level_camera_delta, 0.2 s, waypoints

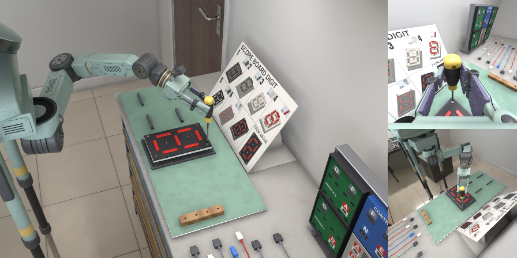R 43 892 1099, 83 34 -43, -46 0 -89, 33. Base. Camera 1115, 0 67 74, 100 0 0

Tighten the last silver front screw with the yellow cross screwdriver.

R500505500500500500491 B500500500
